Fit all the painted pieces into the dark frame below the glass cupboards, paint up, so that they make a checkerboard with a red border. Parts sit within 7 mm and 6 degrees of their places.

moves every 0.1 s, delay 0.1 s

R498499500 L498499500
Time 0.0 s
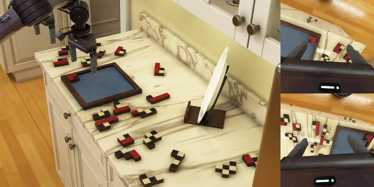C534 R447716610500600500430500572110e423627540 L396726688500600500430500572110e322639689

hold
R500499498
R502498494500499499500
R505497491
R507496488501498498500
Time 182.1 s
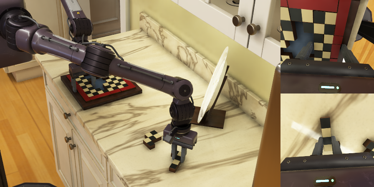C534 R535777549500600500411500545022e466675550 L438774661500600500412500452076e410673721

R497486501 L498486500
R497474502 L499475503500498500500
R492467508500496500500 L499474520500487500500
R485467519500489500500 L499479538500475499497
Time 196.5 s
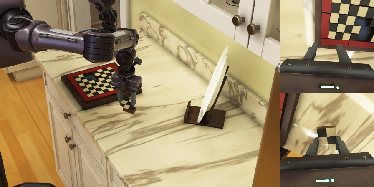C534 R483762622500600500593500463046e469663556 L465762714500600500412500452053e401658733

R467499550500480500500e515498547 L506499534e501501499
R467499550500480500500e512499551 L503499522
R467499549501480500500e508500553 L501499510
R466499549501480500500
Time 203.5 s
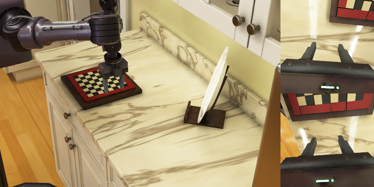C534 R473756631500600500588500548060e470655564 L462756734500600500413500451060e394655739

hold
hold
hold
hold
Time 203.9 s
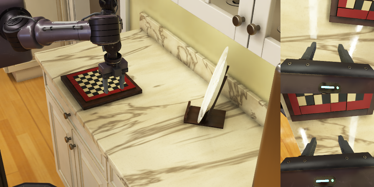C534 R473756631500600500588500548060e470655564 L462756734500600500413500451060e394655739

hold
hold
hold
hold
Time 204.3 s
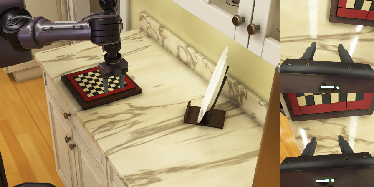C534 R473756631500600500588500548060e470655564 L462756734500600500413500451060e394655739

done
